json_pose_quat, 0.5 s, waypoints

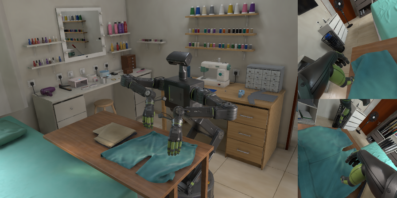R 394 59 915, 4 4 -100, 72 69 6, 46, tips 15 16 124, 21 77 125, 4 78 125, -13 77 121, -28 79 109. L 517 387 917, 12 -2 -99, -77 -64 -8, 45, tips 15 -17 124, 21 -77 125, 4 -78 125, -12 -77 122, -27 -79 109. Base. Camera 1291 1233 1644, -57 -75 -34, -79 62 -5
{"right": {"position": [0.394, 0.059, 0.915], "rotation": [0.009, 0.393, 0.919, 0.027], "gripper": 0.046, "thumb": [0.015, 0.016, 0.124], "index": [0.021, 0.077, 0.125], "middle": [0.004, 0.078, 0.125], "ring": [-0.013, 0.077, 0.121], "little": [-0.028, 0.079, 0.109]}, "left": {"position": [0.517, 0.387, 0.917], "rotation": [0.018, -0.903, 0.425, -0.059], "gripper": 0.045, "thumb": [0.015, -0.017, 0.124], "index": [0.021, -0.077, 0.125], "middle": [0.004, -0.078, 0.125], "ring": [-0.012, -0.077, 0.122], "little": [-0.027, -0.079, 0.109]}, "base": [0.000, 0.000, 0.000]}

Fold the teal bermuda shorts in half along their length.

{"right": {"position": [0.294, 0.229, 0.886], "rotation": [0.009, 0.167, 0.984, 0.063], "gripper": 0.041, "thumb": [0.015, 0.019, 0.124], "index": [0.021, 0.075, 0.125], "middle": [0.004, 0.075, 0.125], "ring": [-0.013, 0.075, 0.121], "little": [-0.028, 0.077, 0.109]}, "left": {"position": [0.559, 0.439, 0.896], "rotation": [0.021, -0.966, 0.254, -0.044], "gripper": 0.041, "thumb": [0.015, -0.019, 0.124], "index": [0.021, -0.075, 0.126], "middle": [0.004, -0.074, 0.125], "ring": [-0.012, -0.076, 0.122], "little": [-0.027, -0.077, 0.109]}}
